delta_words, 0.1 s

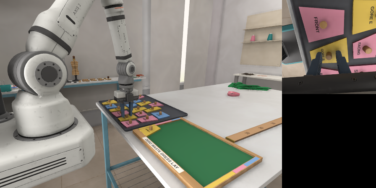R -71 290 713, -1 100 0, 88 1 48, 30. Base. Camera 318, 0 25 97, 100 0 0

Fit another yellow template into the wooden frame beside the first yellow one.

R down 5 tipaway 0 B500500500
